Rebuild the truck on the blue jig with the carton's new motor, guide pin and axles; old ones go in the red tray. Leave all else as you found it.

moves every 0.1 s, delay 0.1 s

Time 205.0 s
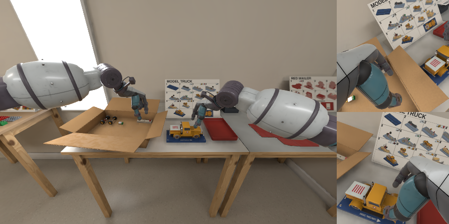C528 R538591389466594500500500600036t522519653i522596654m509554593e642560286 L469578390521597487472494404034t521479653i522405655m509446593e365530292 E500528

L555499491497503494500e524503521
L555500490497503494500e524503520
L555499491497502494500e526502520
L555499491497502494500e528501520
L555500491497503494500e528503519
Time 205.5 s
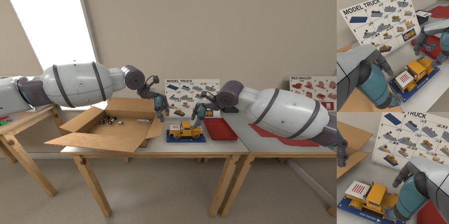C528 R538591389466594500500500600036t522519653i522596654m509554593e642560286 L499578384530593480466491406034t521479653i522405655m509446593e379531303 E500528

L549507492498502495500e527509518
L531508496499501497500e518511512
L512504499e506507504
hold
hold
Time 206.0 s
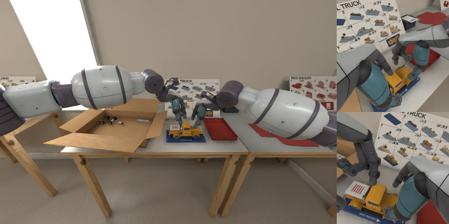C528 R538591389466594500500500600036t522519653i522596654m509554593e642560286 L519580381535591476462490408034t521479653i522405655m509446593e390534310 E500528

hold
hold
hold
L498500500
L496499500
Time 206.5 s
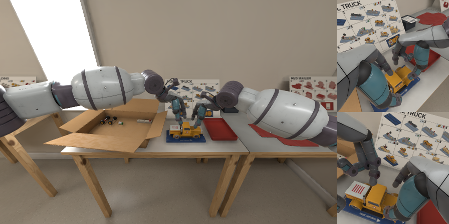C528 R538591389466594500500500600036t522519653i522596654m509554593e642560286 L519580381535591477462491408034t521479653i522405655m509446593e390534310 E500528

L495497500501500501500
L494497500e496492497
L493496501502499502500e495490496
L491496501502499502500e496487496
L489494501502499502500e495486495
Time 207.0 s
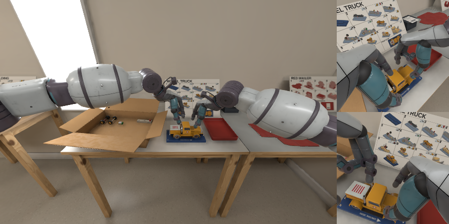C528 R538591389466594500500500600036t522519653i522596654m509554593e642560286 L516578381534592478463492407034t521479653i522405655m509446593e388531309 E500528

L487494500502499502500e492486493
L486494501503499503500e494485494
L484493501503499503500e493483492
L482492501503499503500e492482491
L480491500503499504500e490482489
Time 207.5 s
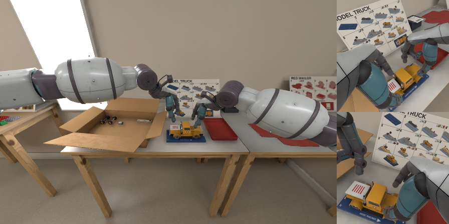C528 R538590389466594500500500600036t522519653i522596654m509554593e642560286 L509575382530594484465495406034t521479653i522405655m509446593e384523305 E500528

L479490500503499504500e490480488
L477491500503498504500e490479487
L476488501504498504500e489477485
L475489499504498504500e489478484
L472488498503498504500e488478482
